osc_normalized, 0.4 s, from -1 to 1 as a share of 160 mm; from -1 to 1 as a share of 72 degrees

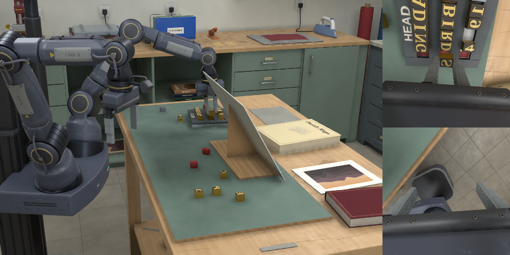R 341 -350 1094, -1 0 -100, -35 -94 0, 110. L 557 318 937, 8 2 -100, 98 20 8, 23. Base. Camera 636 -1588 1587, -8 93 -36, 100 9 0

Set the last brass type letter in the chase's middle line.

[0.000, 0.000, 0.000, 0.000, 0.000, 0.000, -1.00, -0.002, 0.000, -0.050, 0.000, 0.000, 0.000, 1.00, 0.000, 0.000, 0.000]
